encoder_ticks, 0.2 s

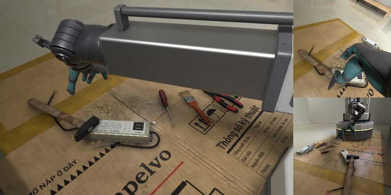R joints -19 83 241 -31 -67 103, 831 191 219, 25 26 -93, 38 -91 -15, 57, tips 13 10 122, 21 82 123, 4 83 122, -17 139 96, -34 107 95. Torso joints 10. Camera 325 434 655, 51 -53 -68, -72 -69 0
1828,2988,241,1700,1290,3219,57,13,10,122,21,82,123,4,83,122,-17,139,96,-34,107,95,10

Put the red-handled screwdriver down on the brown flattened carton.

1826,2968,249,1695,1306,3232,58,13,10,122,21,82,123,4,83,122,-17,142,93,-35,111,91,10
